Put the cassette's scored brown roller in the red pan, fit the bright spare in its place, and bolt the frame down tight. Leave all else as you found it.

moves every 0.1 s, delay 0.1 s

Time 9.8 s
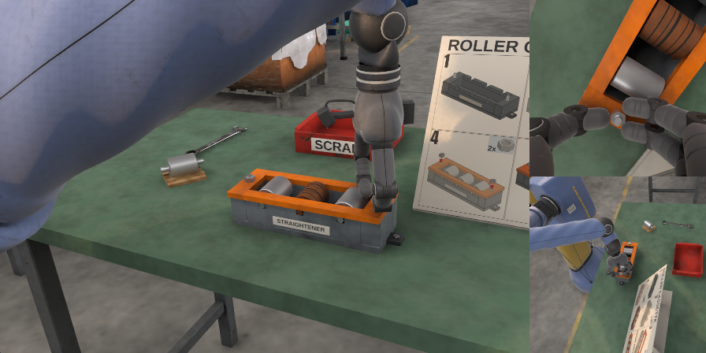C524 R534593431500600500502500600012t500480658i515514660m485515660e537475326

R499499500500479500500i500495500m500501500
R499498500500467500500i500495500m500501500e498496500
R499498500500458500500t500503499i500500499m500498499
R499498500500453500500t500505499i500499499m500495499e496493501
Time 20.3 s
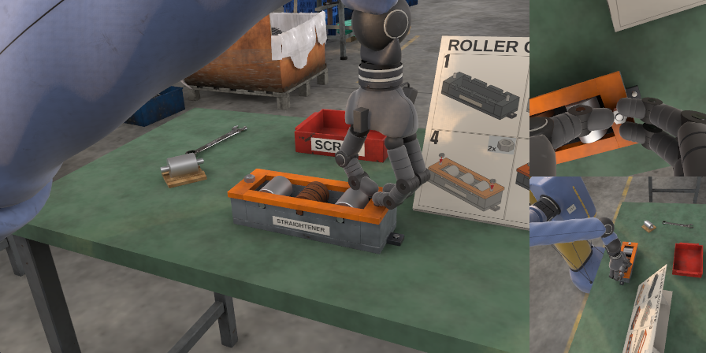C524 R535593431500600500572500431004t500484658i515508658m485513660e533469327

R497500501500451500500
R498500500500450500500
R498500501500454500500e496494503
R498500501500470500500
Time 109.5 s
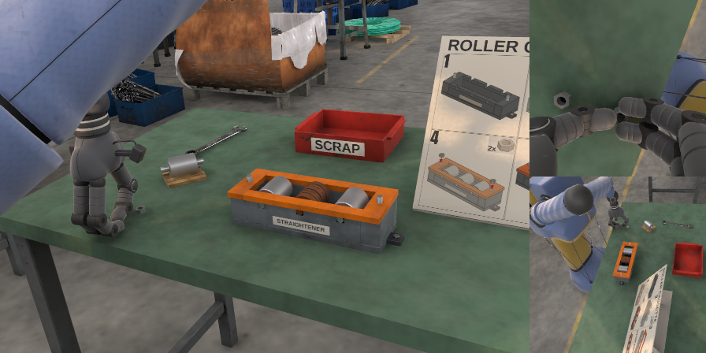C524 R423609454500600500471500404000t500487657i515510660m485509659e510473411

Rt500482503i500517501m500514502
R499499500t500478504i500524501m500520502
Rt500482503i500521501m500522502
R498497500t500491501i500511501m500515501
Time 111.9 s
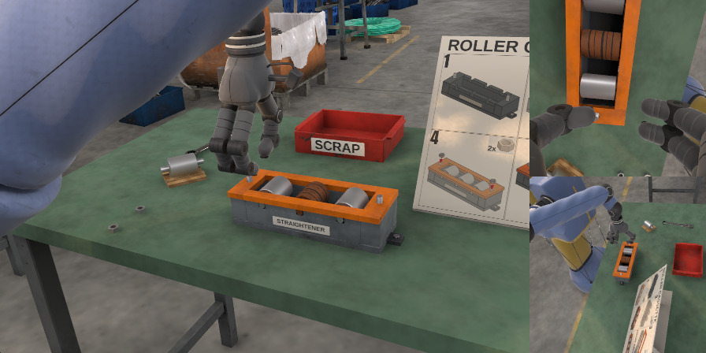C524 R491581447498600500456499410050t500463660i515535661m485536662e533469348

R538499497
R528500498500502498500
R515499499
R505499500
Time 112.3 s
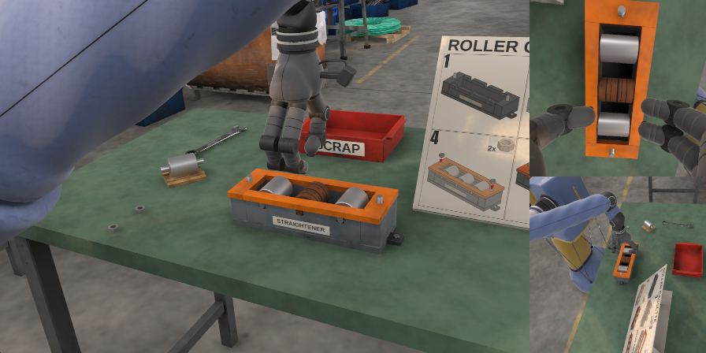C524 R508581445499600500453500412050t500463660i515535661m485536662e535472341

R500499500
hold
hold
Rt500499501i500501501m500501501
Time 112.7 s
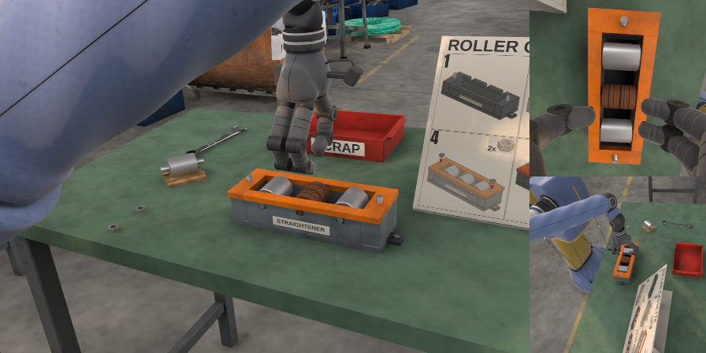C524 R510581445500600500452500412050t500463660i515535661m485536662e535472341

Rt500490509i500511509m500511509
Rt500473517i500530517m500530517
Rt500455515i500545515m500545515
Rt500459507i500540507m500540507
Ri500523500m500523500
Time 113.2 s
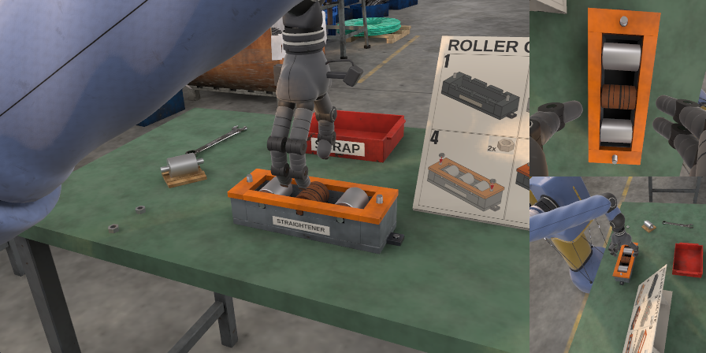C524 R510581445500600500452500412109t500435677i515566678m485566679e535472341

Rt500489498i500509499m500509499
Ri500503499m500503499
hold
R499500500t500506500i500494500m500494500
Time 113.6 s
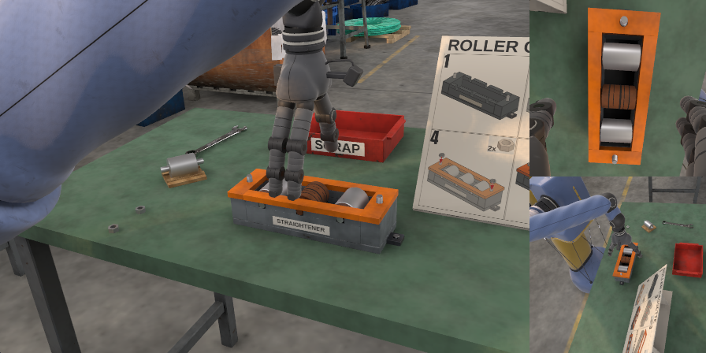C524 R510581445500600500452500412152t500408677i515590678m485590678e535472341

R498505500t500512500i500488500m500488500
R498510500t500511500i500488500m500489500
R499515500t500509499i500490499m500490499
R499517500t500507499i500489499m500490499
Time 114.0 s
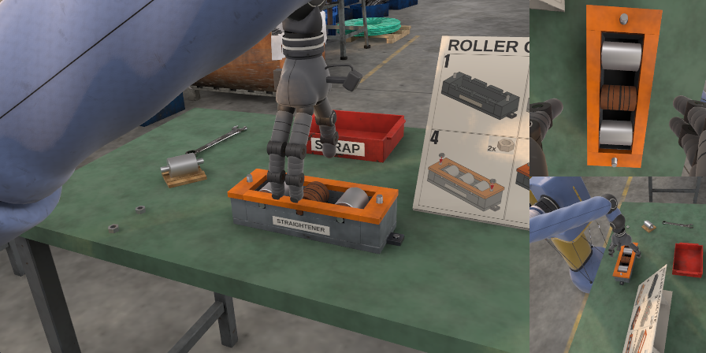C524 R510584445500600500452500412138t500419677i515579679m485579679e535473341

R499517499t500506500i500496500m500491500e505509503
R499514499500500500500t500506500i500495500m500495500
R498511500t500497500
R498508500t500506502i500489501m500492501
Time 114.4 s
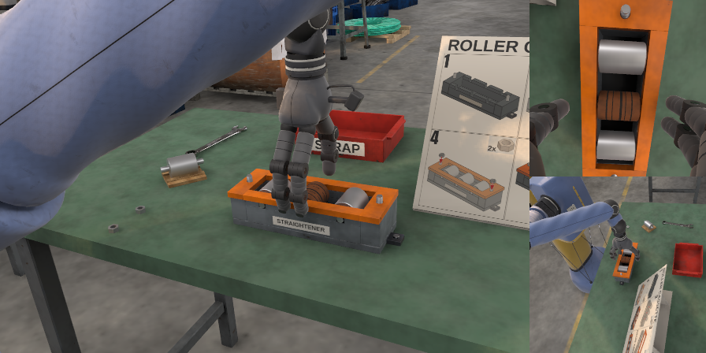C524 R510591445500600500452500412120t500427677i515570678m485569678e537476343

R498504500t500503500i500499500m500499500
Rt500503500i500499500m500498500
Rt500501499i500504500m500503500
Rm500502500
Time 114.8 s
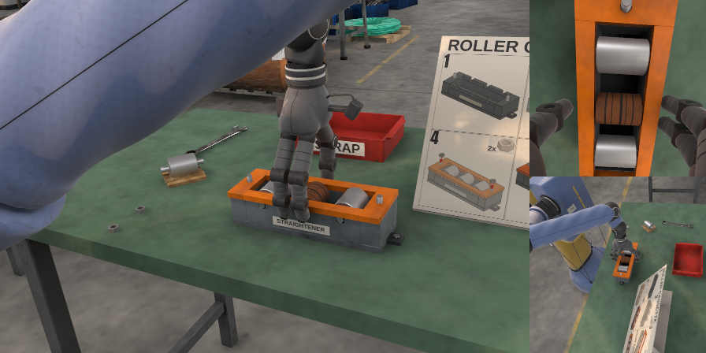C524 R510594445500600500452500412113t500430677i515566678m485566678e538478344

Rt500505500i500496500m500496500
Rt500506499i500496499m500497499
Ri500496500m500496500
Ri500495500m500496500
Rt500501500i500495500m500495500
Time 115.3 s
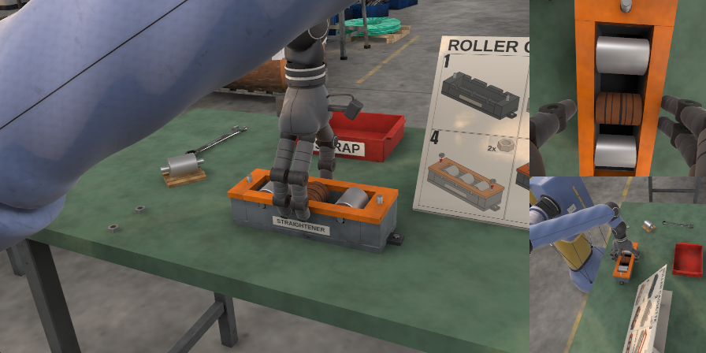C524 R510594445500600500452500412103t500437676i515562678m485562678e538478344

Rt500502500i500495500
Rt500503500i500501500m500501500
Rt500504500i500501500m500501500
Rt500504500
hold
Rt500506500i500493500m500494500
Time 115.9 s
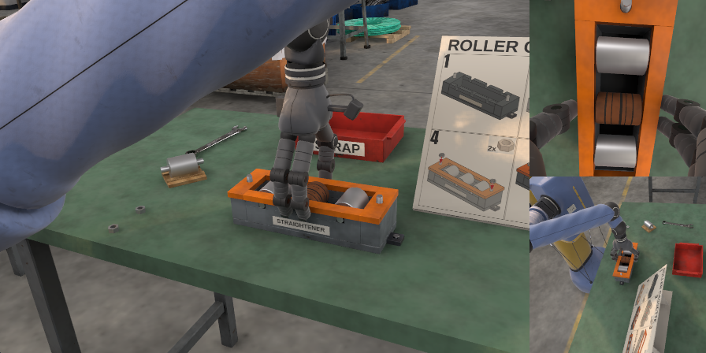C524 R510594445500600500452500412099t500440676i515561678m485561678e538478344

Rt500517500i500484500m500485500
Rt500528497i500476499m500477499
Rt500528497m500478499
R499497500t500530496i500476498m500477498
R499493500
R499488500
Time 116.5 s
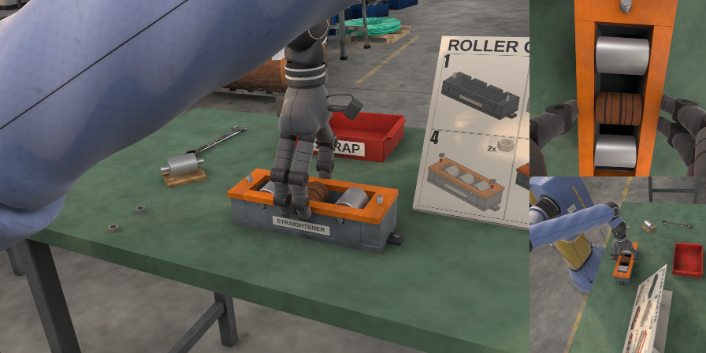C524 R510594445500600500452500412094t500442676i515558678m485559678e538478343

R499482500
R498478501
R497478501
R494475501e494490498
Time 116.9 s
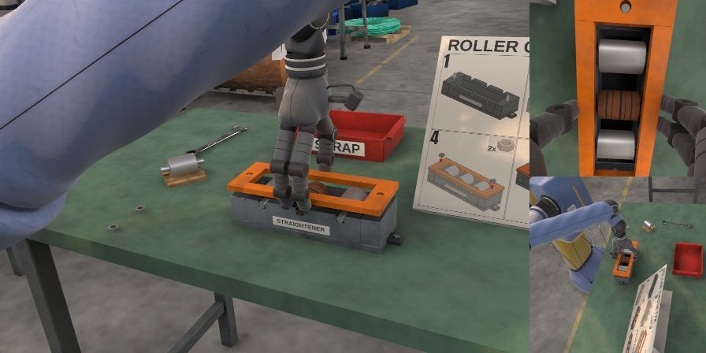C524 R510589445500600500452500412094t500442676i515558678m485558678e537476342

R487477502e493489502
R476481504e493489507
R464487507e493491515
R455490509e492491520
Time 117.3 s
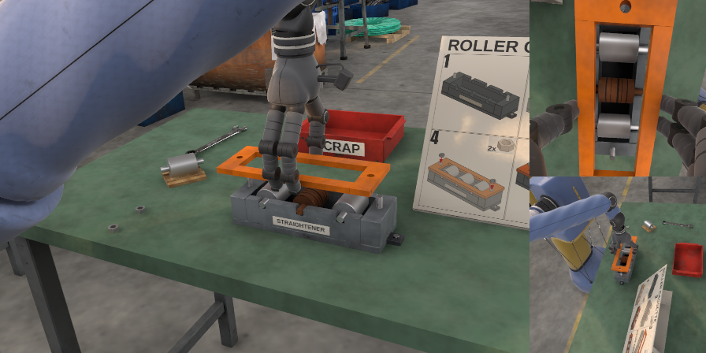C524 R505582446500600500452500412094t500442676i515558678m485558678e534471343

R449493509e491492525
R446495509e490492528
R444496509e489492531
R445496510e488492532
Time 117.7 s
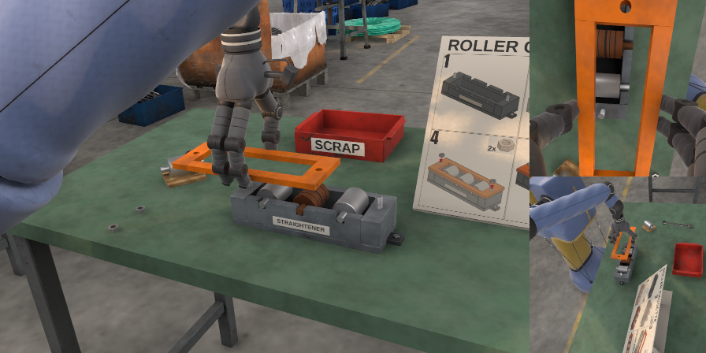C524 R485581450501600500452500412094t500442676i515558678m485558678e530467354

R444495510e486493534
R445495510e485494534
R445496509e483494535
R445498510e481494536
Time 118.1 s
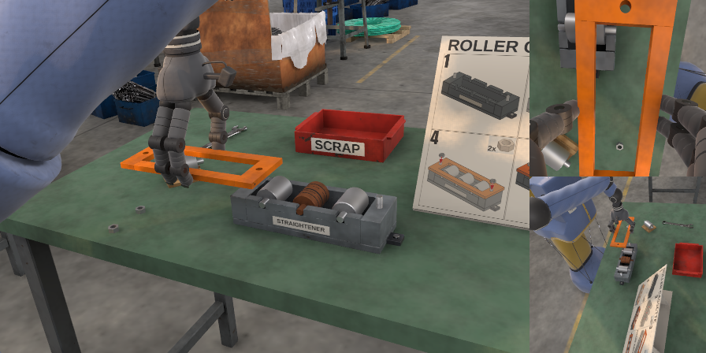C524 R462581454501600500452501412094t500442676i515558678m485558678e524463370

R444500510e479496539
R448507510e481501540
R454518508e484509542
R465528506e489517539
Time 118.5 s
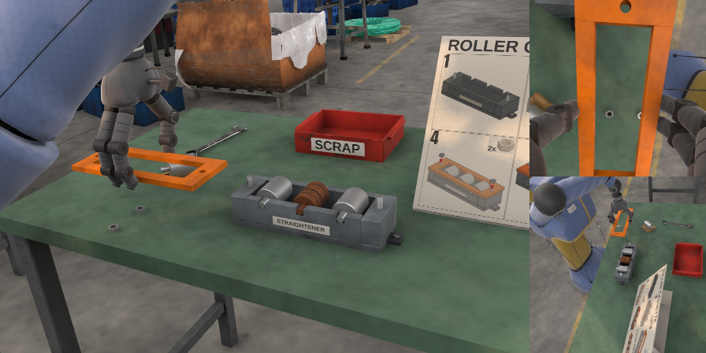C524 R439583459501600500452500412094t500442676i515558678m485558678e514460388

R477534504e495522533
R487532502e499521524
R493524501e502518516
R496516500e503514510
